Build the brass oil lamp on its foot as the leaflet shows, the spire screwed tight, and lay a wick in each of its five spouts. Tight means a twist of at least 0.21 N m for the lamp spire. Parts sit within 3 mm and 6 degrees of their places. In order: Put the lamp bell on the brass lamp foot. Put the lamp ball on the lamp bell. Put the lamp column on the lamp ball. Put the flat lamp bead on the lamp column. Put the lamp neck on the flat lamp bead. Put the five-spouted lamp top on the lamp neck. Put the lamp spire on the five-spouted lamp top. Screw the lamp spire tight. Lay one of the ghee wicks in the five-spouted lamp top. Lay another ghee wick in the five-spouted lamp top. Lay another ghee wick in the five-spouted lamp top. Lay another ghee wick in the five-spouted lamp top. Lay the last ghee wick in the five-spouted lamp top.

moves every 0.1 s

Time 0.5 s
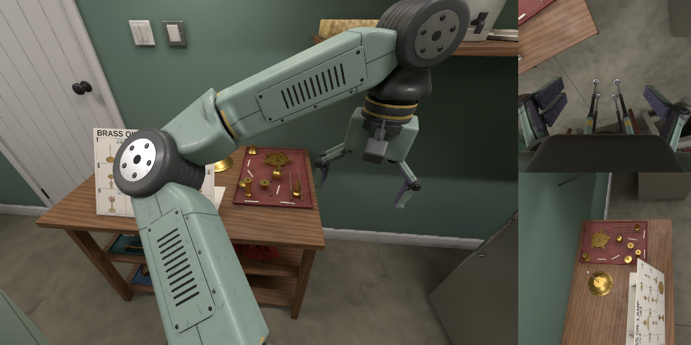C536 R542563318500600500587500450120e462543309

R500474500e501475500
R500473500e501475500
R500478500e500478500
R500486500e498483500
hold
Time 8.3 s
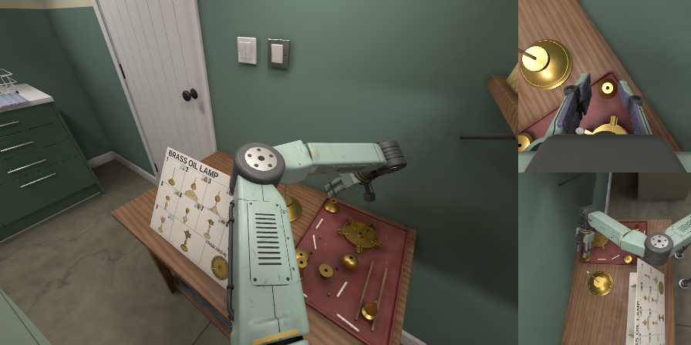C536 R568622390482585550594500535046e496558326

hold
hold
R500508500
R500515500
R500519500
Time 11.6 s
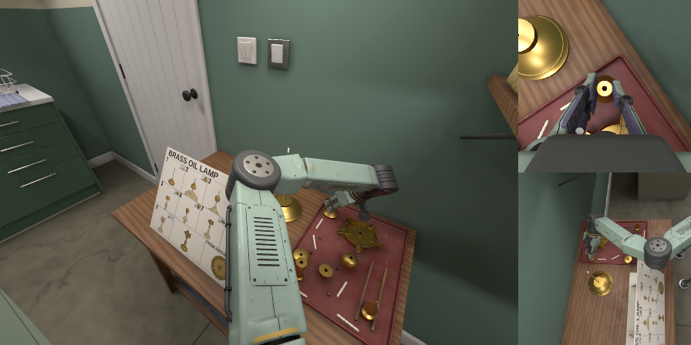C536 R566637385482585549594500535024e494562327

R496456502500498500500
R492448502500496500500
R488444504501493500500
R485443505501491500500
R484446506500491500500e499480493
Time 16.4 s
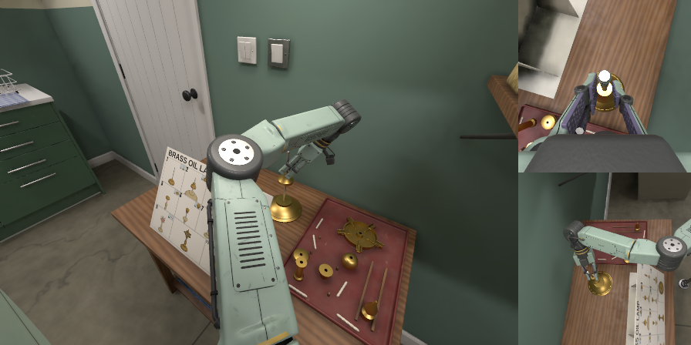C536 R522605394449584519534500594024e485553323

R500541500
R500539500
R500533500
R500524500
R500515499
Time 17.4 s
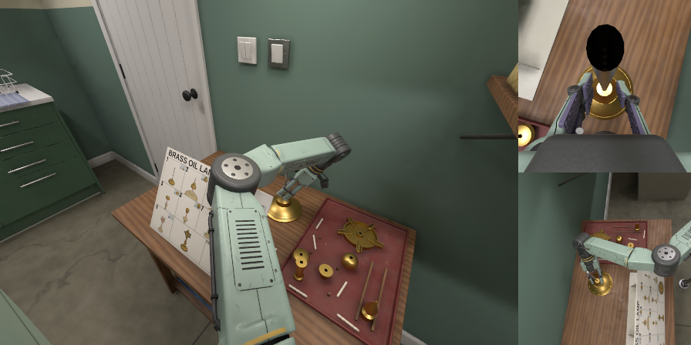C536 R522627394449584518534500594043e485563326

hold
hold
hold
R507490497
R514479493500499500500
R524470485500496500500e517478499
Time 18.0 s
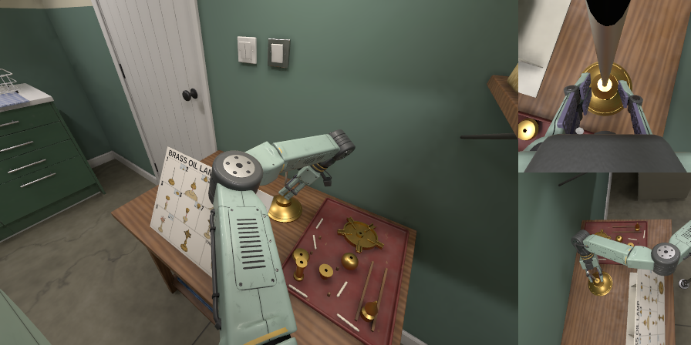C536 R525623393449584518534500594045e486561325

R528470478499492500518e521476498
R529478471500487499500e520483499
R526489465500483499500e519486499
R523498463499481499500e517489499
R522502463499481499500
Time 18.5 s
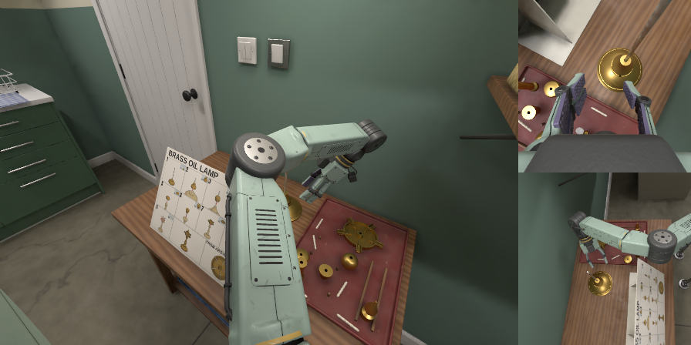C536 R538614379447584508514499599063e496552325

R521504464499481499500e514495500
R521504465499481499500e513493499
R521504464500480499500
R521504464500481499500
R521505464500481499500
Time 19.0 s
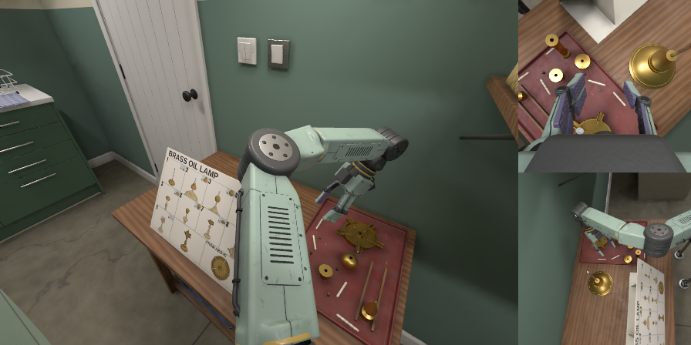C536 R550616359449586489477499597063e501551325

R522504463499480499500
R521504464499481499500
R520505465500481499500
R521511465500481499500
R519517468500483499500
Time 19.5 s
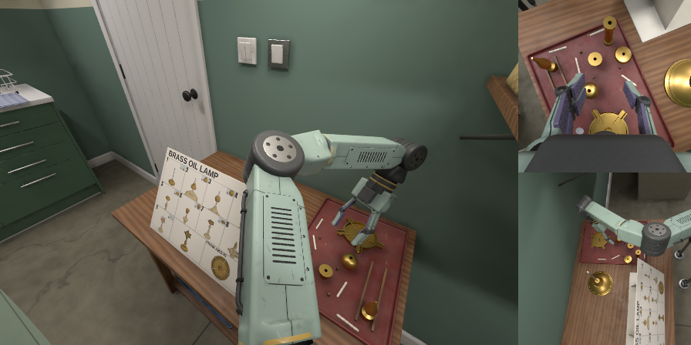C536 R561619340457586473446499584063e503552325

R514526477500487499500
R507529488500493499500
R503525495
R501515499
R500507500
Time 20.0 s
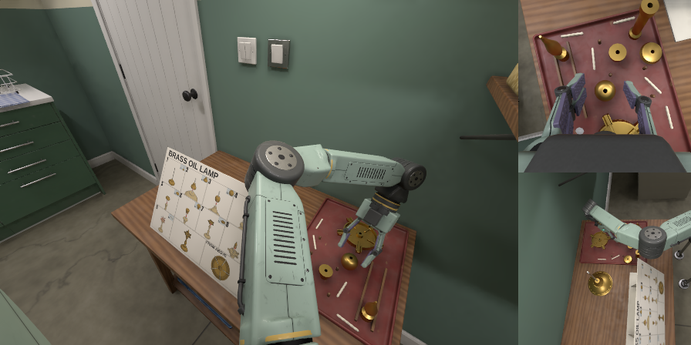C536 R565630333462587468436500577063e504558327

hold
hold
hold
hold
R501509502
R501518503
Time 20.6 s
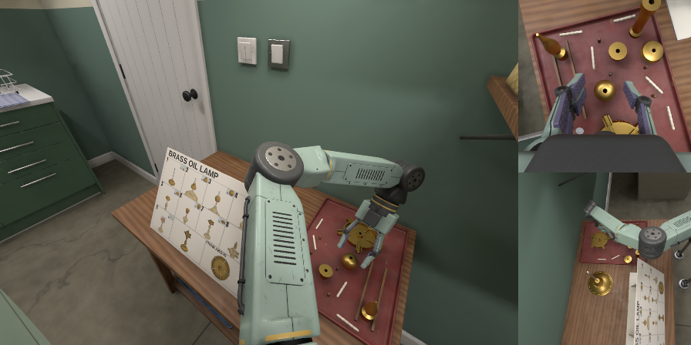C536 R565632333462587468436500577063e504559327

R501522502
R501520501
R500516500
R500511500
hold
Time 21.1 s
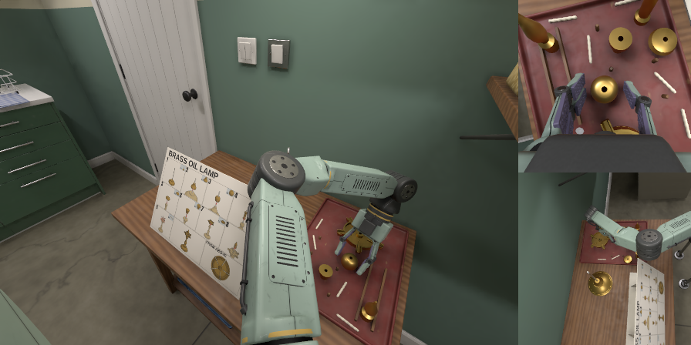C536 R565642334462587468436500577063e505564328

hold
R500500500500499499460
R500500500500499500460
R500500500500500500460
R500500500500500500460
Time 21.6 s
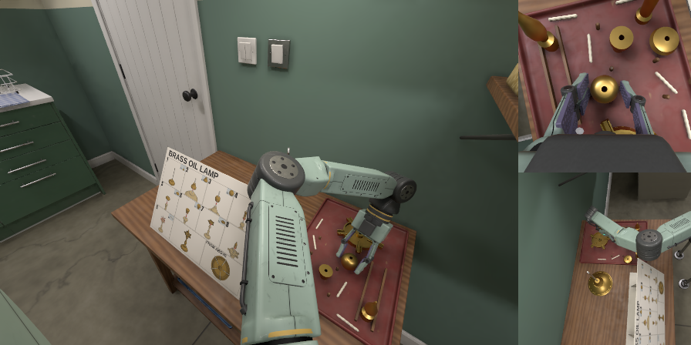C536 R565642334462587468435500576047e505564328

R500500500500500500460
R500500500500500500490
R500500500500500500490
R500500500500500500490
hold
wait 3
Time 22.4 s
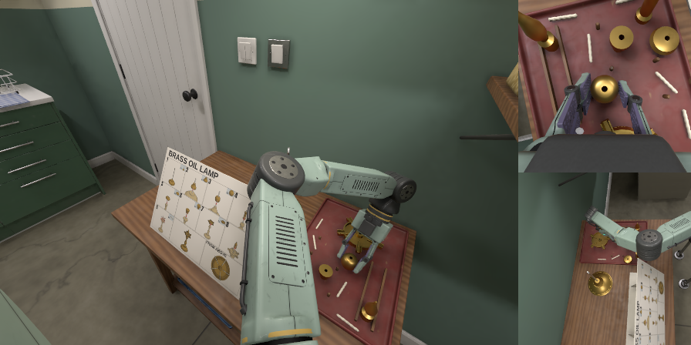C536 R565642334462587468435500576044e505564328

R499488501
R497474502500501500500
R492459505500503500500
R486453507500505500500
R480453512500507500500
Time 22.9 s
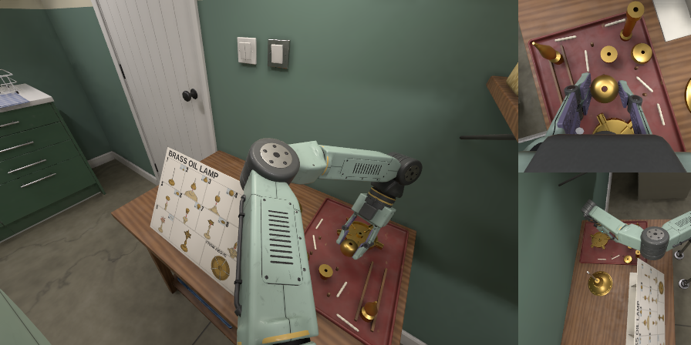C536 R562628336461587470439500579044e502556326

R474456516500509500500
R470458518499510501500
R470460518500511501500
R470460520500511501500
R470460523500511501500
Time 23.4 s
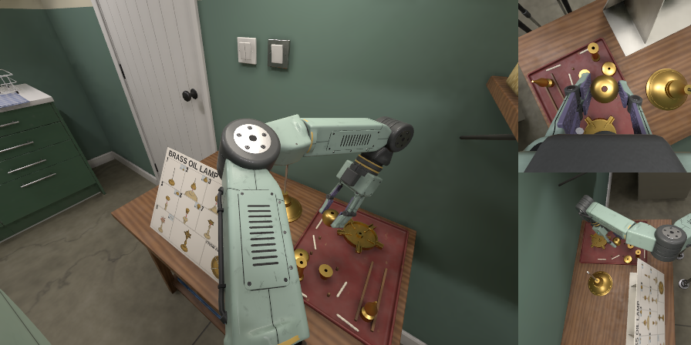C536 R546604346456587478455500589044e492545321

R471461527500511500500e490481489
R473464529500512500500e495478488
R476466532500512501500e501477488
R478467535500512501500e506479489
R479468539501512501500e509483492
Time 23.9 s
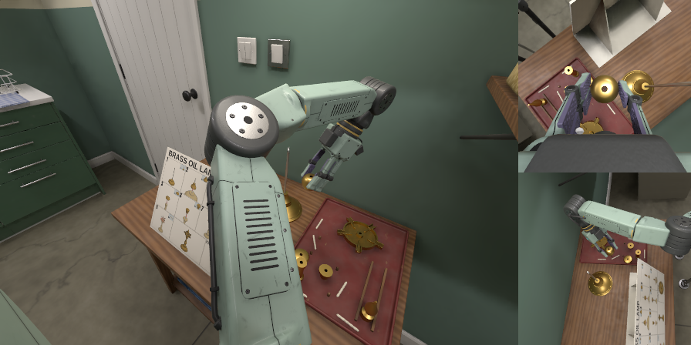C536 R532586363452587487475501597044e490534316

R481471541501512500500e510490496
R482473543501513500500e513495499
R484475542501512500500e516499502
R486477538501510501500e517501503
R489481531501508501500e516502503
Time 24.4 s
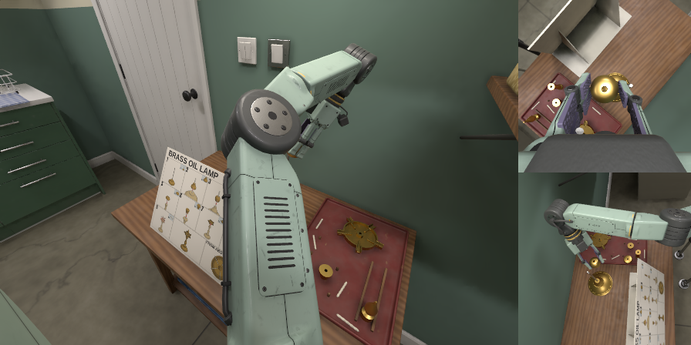C536 R524573383451587496494501600044e497532315

R492487521501506501500
R496493512501504501500
R499497506
hold
hold
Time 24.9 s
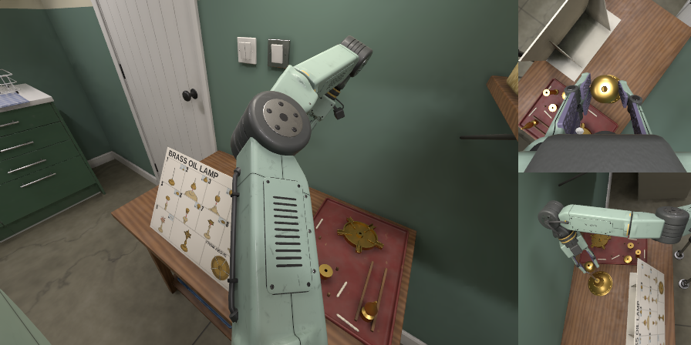C536 R522570388450587499499500600044e501533316

hold
hold
R500500508
R501502516500500501500
R501506516
R501507511
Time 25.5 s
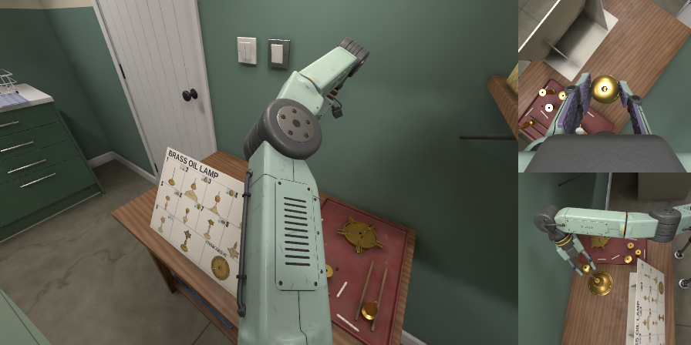C536 R522571393450586499499501600044e506536318

R500506505501501501500
R500507501
R500507500
R500506500
R500503500
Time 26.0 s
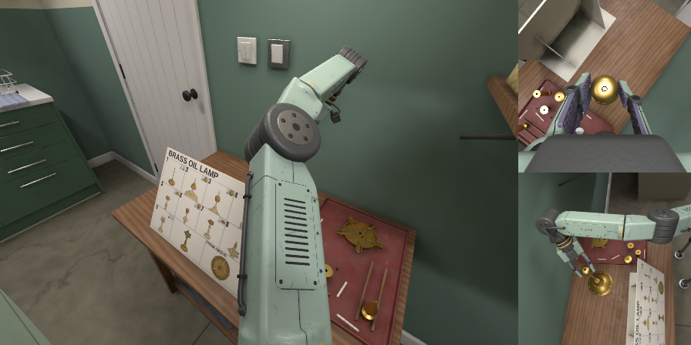C536 R522575394449586500500500600044e506538319

hold
hold
R500510500
R500522500
R500533500
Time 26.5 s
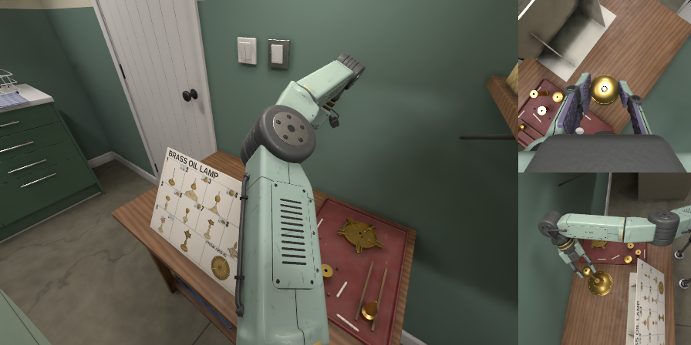C536 R522580394449586500500500600044e503539320

R501538500
R501540500
R501542500
R501541500
R501541500
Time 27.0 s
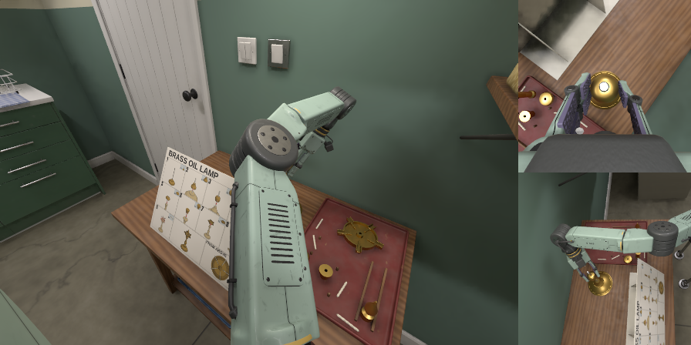C536 R522601394449586500500500600044e498546323

R501540500
R501539500
R501532500
R501523500
R501514500
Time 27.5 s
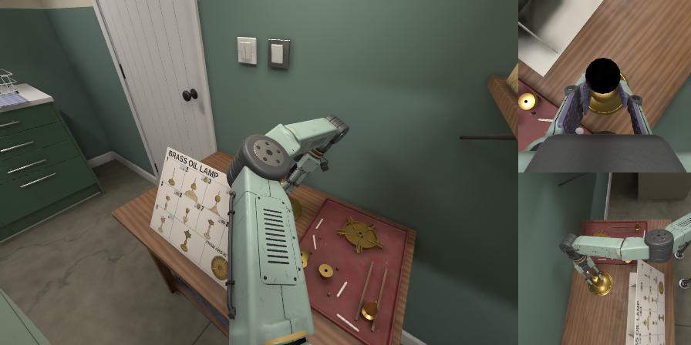C536 R522620394449586500500500600044e497554325

R501509500500500500519
R501504500
hold
hold
R499500500
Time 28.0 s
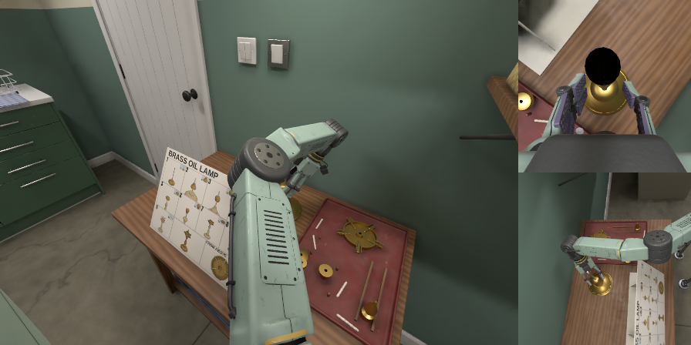C536 R522622394449586500500500600064e497555326

hold
hold
hold
R507489500
R515476498500500499500
R524466491500500496500
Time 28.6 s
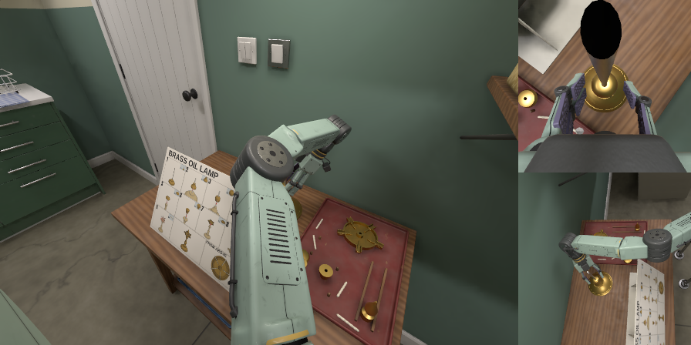C536 R525618394449586500500500600064e499554325

R527466481500500493482
R526476466500500488500
R520491455500500484500e460477485
R511502448499499483500e448488484
R504507444499499484500e442501484
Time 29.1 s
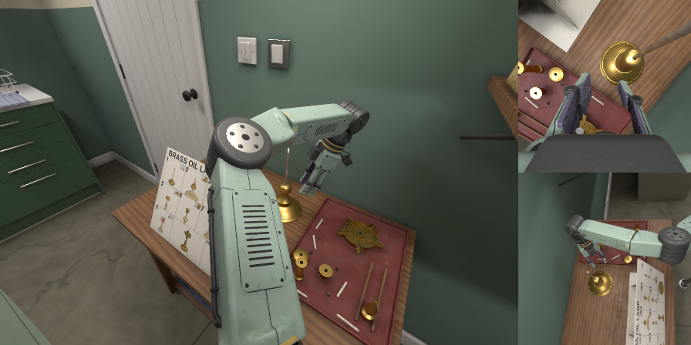C536 R536608376468595501500499600046e485543319

R496512444499500487500e442509483
R491515445499500489500e444518483
R488516447498499490500e449520482
R486517448498499491500
R486517448499500491500
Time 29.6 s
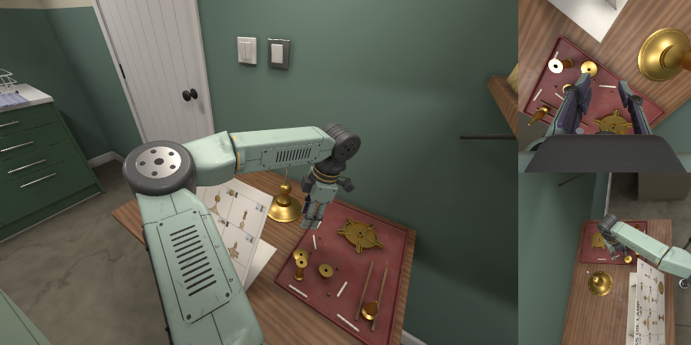C536 R532615348487599501500499600046e458550310

R486517447499500491500
R488514453499500492500
R490512461499500494500
R493509472499500496500
R496506484498500497500
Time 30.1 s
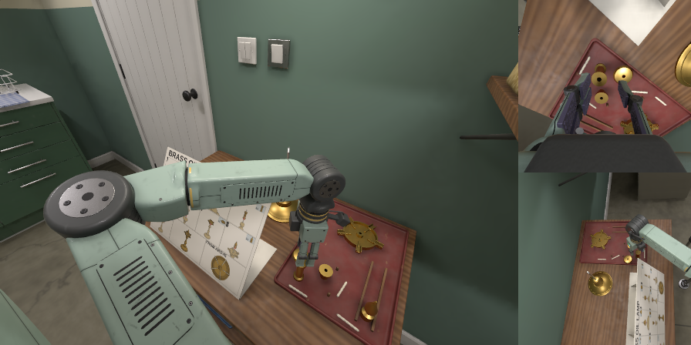C536 R526622326499600501500499600046e441554297

R499503493
hold
hold
hold
hold
R500510500
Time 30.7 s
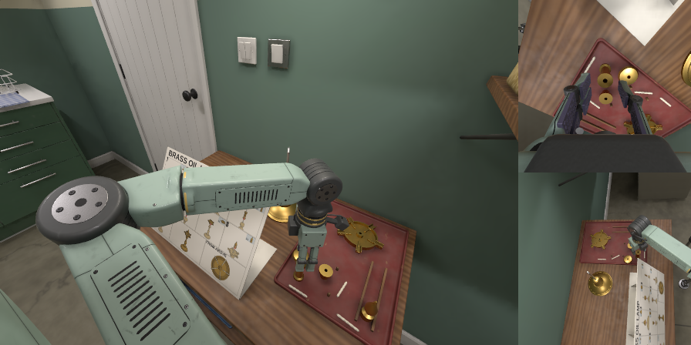C536 R526622324501600499500501600046e440555296

R500520501
R501520500
R501513500
R500506500
hold
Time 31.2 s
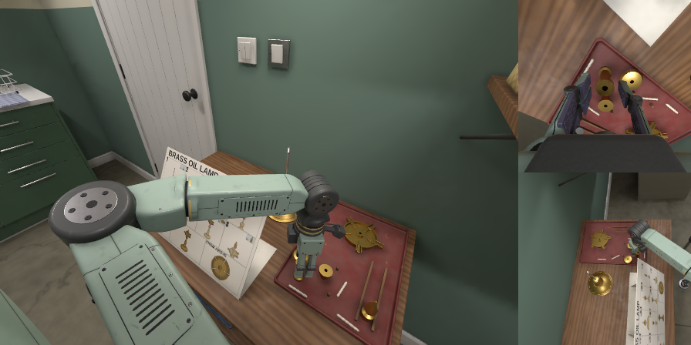C536 R526630325501600499500501600046e440558298

hold
R500500500501500500460
R500500500501500500460
R500500500500500500460
R500500500500500500460
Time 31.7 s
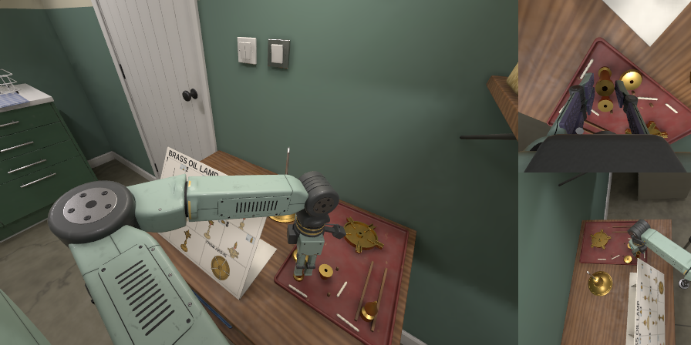C536 R526630325501600500500500600030e440558297

R500500500500500500465
hold
hold
hold
hold
hold
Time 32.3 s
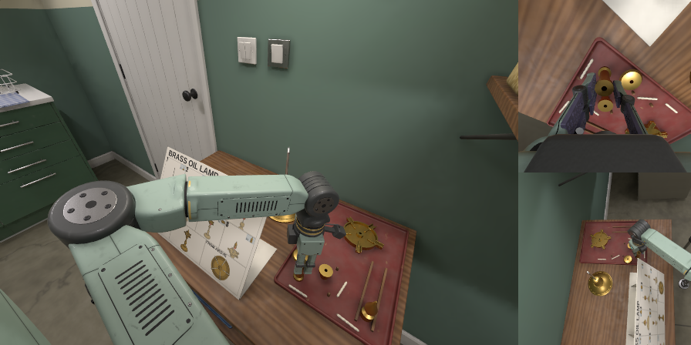C536 R526630325501600500500500600027e440558297

R500487501500499500500
R500473503500498500500
R499459511500495500500
R498454520500491500500
R498454530500486500500
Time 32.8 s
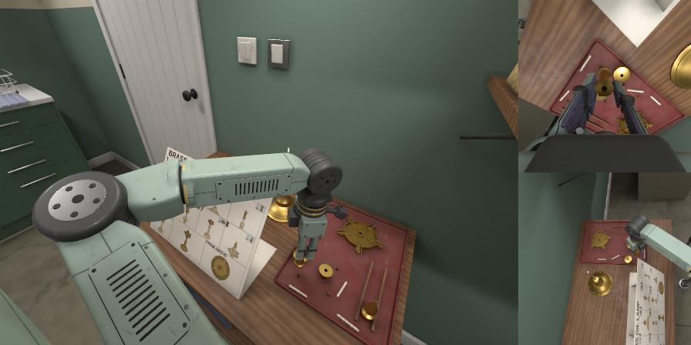C536 R526615329501600500493500600027e441552296

R498459536500483500500
R498462539500481501500e514492511
R498462540500481501500e515499515
R497463541500481500500e518494514
R497463541501481500500
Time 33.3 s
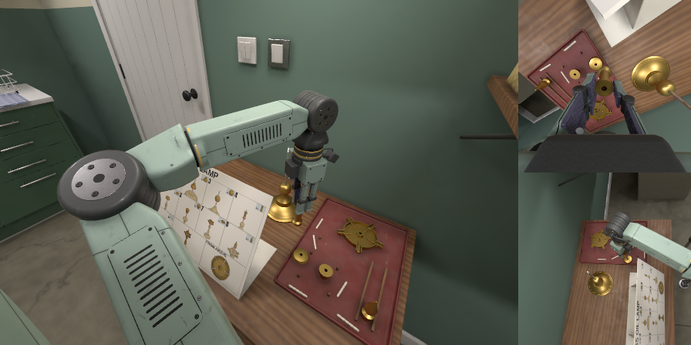C536 R524595349501600499460501592027e449546301

R497463540501481500500
R497462540501481501500
R497463540501481501500
R497462541501480500500
R497462542501480500500
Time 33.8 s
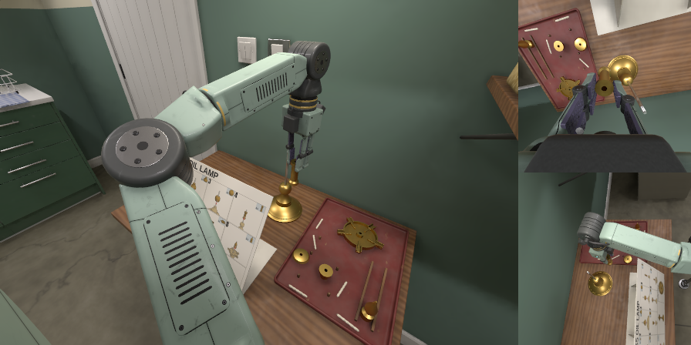C536 R523575370501600499431501573027e463538307

R497463540501481501500
R498467536501484501500
R498472530502486501500
R498481521502490501500
R499489512501494501500
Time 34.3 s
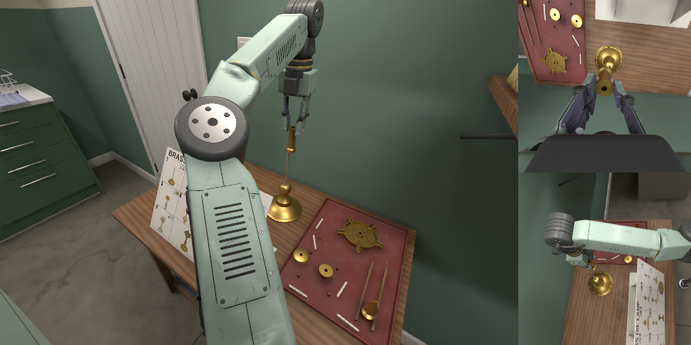C536 R522559387501600500414501551027e482533313

R500496506
R500499502
hold
hold
hold
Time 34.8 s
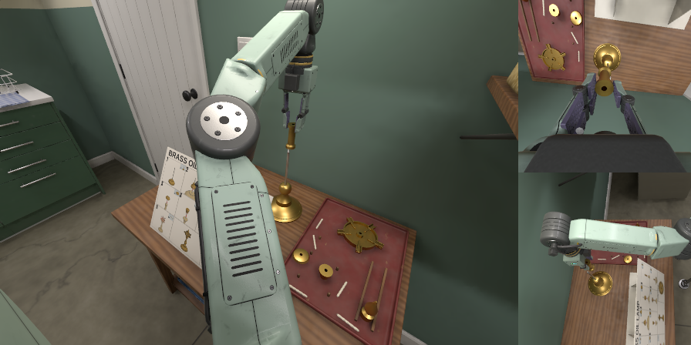C536 R522558388500600500413500550027e485533314

R500501509
R499503518499500500500
R500506518
R500507512
R499506505500500501500
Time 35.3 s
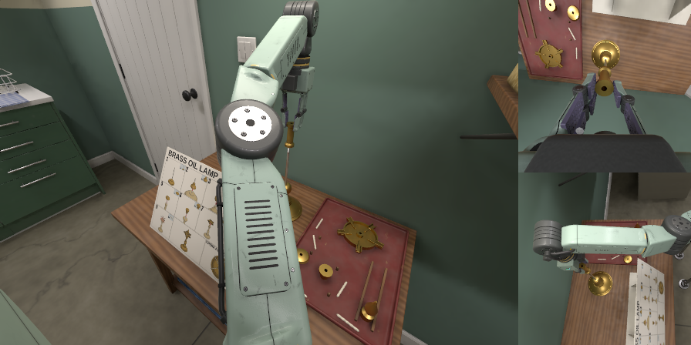C536 R521561394500600499413501550027e493536317

R499507502
R500508501500500500500
R500507500
hold
hold
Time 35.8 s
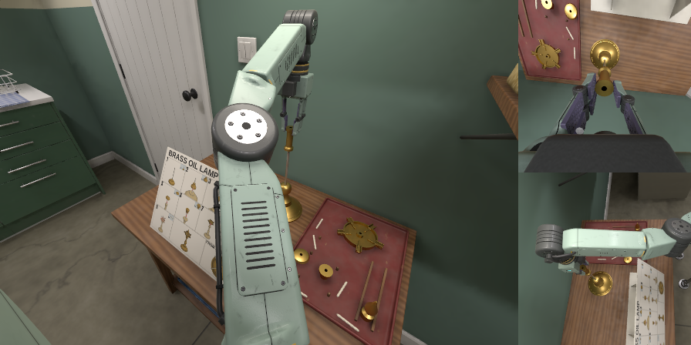C536 R521564395500600499413501550027e491537318

hold
R500510500
R500522500
R500533500
R500538500
